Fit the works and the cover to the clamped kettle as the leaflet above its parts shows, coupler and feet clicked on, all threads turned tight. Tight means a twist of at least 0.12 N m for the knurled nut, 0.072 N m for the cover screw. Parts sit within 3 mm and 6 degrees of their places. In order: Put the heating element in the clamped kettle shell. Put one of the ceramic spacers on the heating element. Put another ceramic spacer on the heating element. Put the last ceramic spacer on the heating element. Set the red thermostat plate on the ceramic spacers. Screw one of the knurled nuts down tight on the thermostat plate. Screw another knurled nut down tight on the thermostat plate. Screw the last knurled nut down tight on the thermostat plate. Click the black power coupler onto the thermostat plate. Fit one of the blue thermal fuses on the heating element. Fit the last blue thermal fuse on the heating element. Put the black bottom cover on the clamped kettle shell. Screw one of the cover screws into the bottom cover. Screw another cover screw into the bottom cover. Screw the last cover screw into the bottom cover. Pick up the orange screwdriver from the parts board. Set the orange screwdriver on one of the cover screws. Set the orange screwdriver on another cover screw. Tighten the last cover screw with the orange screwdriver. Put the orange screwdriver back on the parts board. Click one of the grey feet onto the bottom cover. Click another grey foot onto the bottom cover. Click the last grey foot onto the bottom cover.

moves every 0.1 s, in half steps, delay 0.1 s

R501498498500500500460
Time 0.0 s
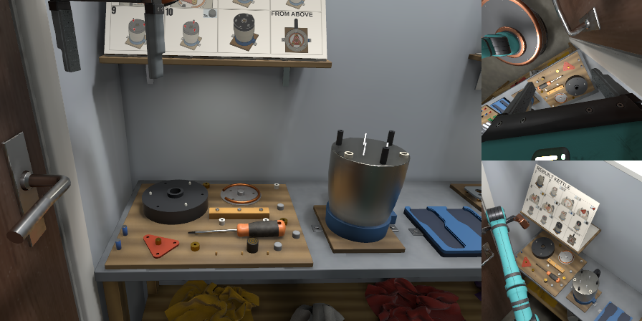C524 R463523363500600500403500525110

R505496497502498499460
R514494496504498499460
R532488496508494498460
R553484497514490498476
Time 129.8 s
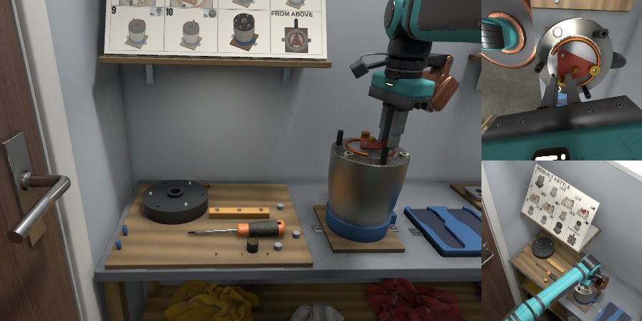C524 R577561407500600500480500598016

R496498500500634500500
R496498498500634500500
R498498499500634500500
R497498499500636500500
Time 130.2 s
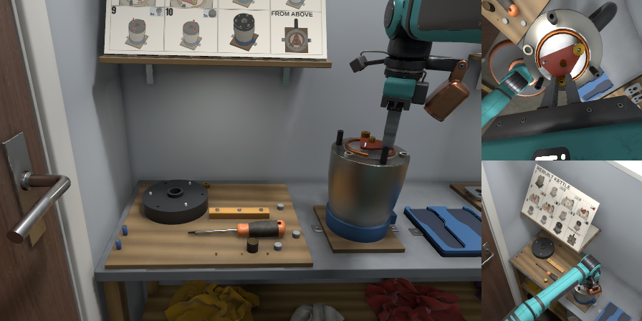C524 R577561406500600500554500584016

R497498500500636500500
R497498500500618500500
R497498501500588500500
R497498501500552500510
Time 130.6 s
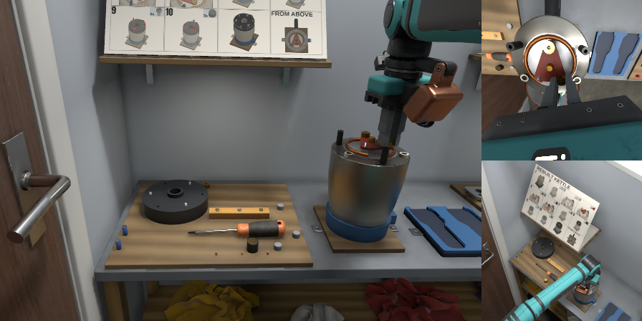C524 R577561406500600500597500525016

R498498502500524500507
R498498500
hold
R500498496500476500500
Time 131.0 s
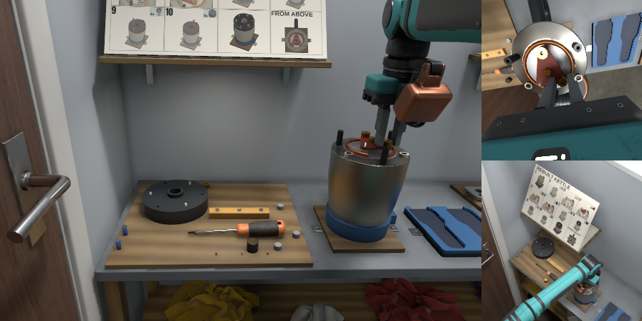C524 R576561407500600500600500509023

R500498498500432500500
R500498498500388500500
R498498498500364500500
R499498497502358501500
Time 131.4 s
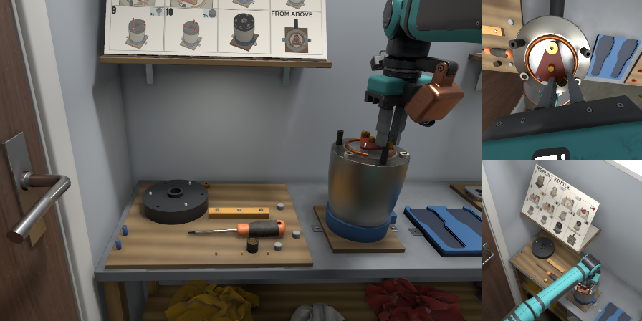C524 R576561407500600500588500547023

R499498497502356501500
R500498497500356500500
R499498498500356500500
R499498498500356500500
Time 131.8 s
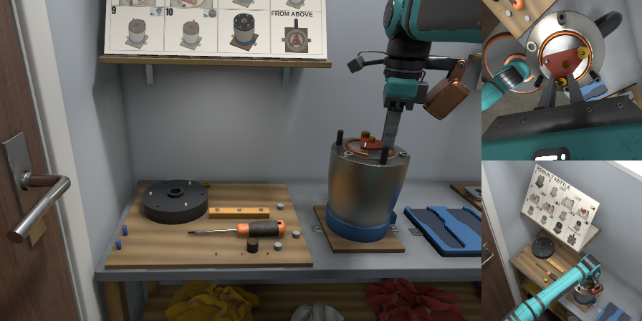C524 R576561407500600500525500597023

R500498498502356500500
R500498498502356500500
R501498498502356501500
R501498498500356500500
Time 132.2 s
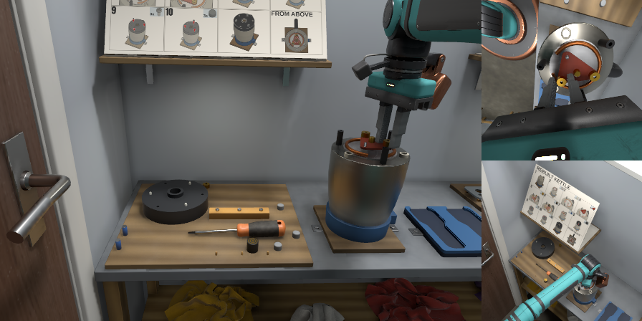C524 R576561407500600500445500584023

R500498497500356500500
R499498498500356500500
R499498498500356500500
R499498498500356500500
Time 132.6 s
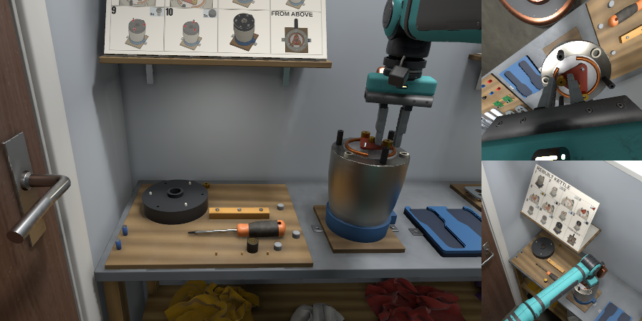C524 R576561407500600500401500516023

R500498498500356500500
R500498498500356500500
R501498498500356500500
R501498498500356500500
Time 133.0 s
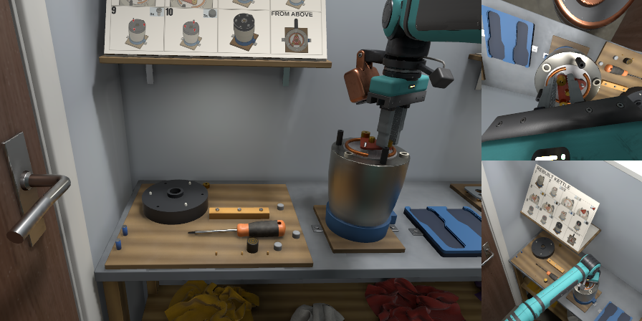C524 R576561407500600500422500437023

R499498499499356501500
R499498498498370501500
R499498498500390500500
R500498498500424500500
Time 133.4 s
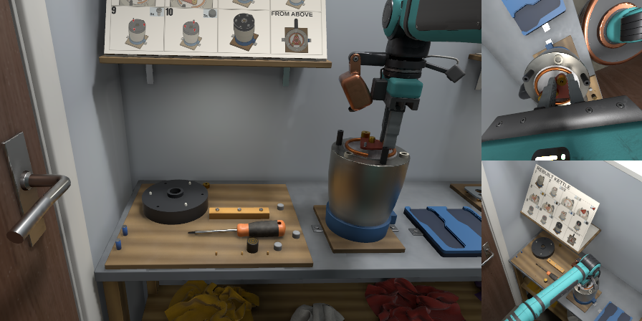C524 R576561407500600500490500400023

R500498498500458500500
hold
hold
hold
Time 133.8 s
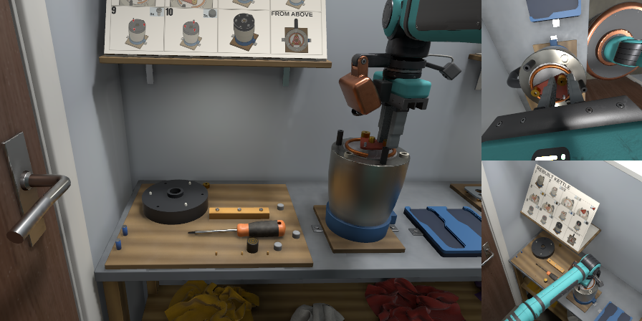C524 R576561407500600500516500401023

R500498498500500500485
hold
hold
hold
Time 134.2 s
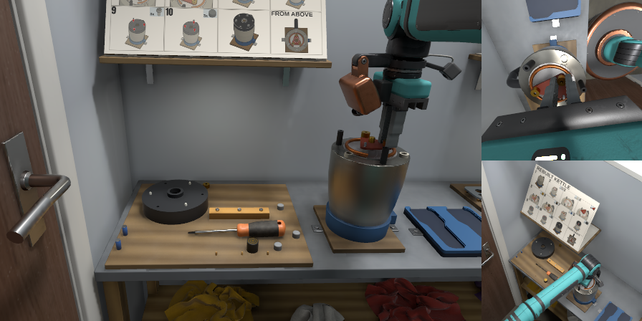C524 R576561407500600500516499401016

R500498500502508500500
R500498500502544500500
R500498500502586500500
R500498500502618500500
R500498498502632500500
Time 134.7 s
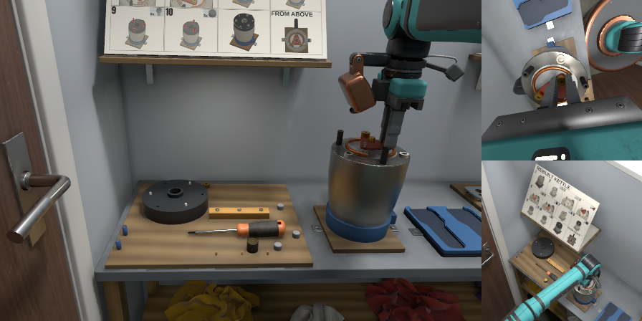C524 R576561407500600499488500401016

R500498498502636500500
R499498498502636499500
R499498498502636499500
R499498499501634499500
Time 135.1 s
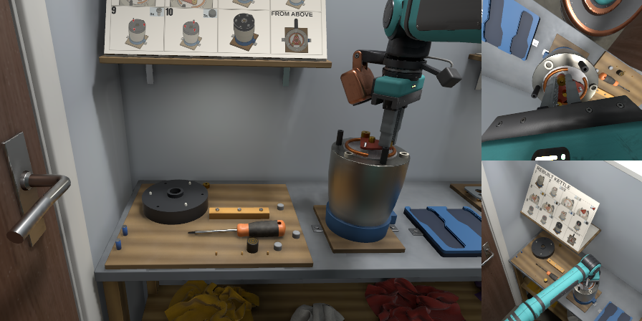C524 R576561407500600500422500437016

R498498499501634498500
R499498497501634498500
R498498498500636500500
R498498498500636500500
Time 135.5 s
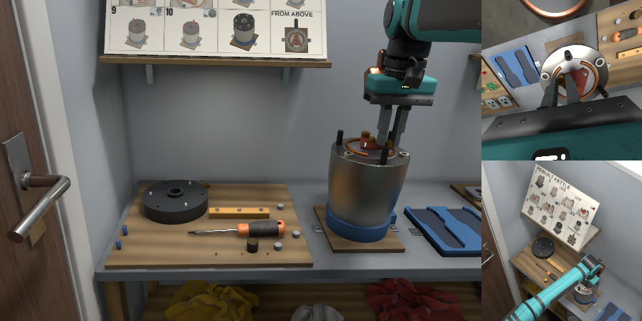C524 R577561407500600500400500510016

R498498498500636500500
R499498498500634500500
R499498498500634500500
R499498499500634500500
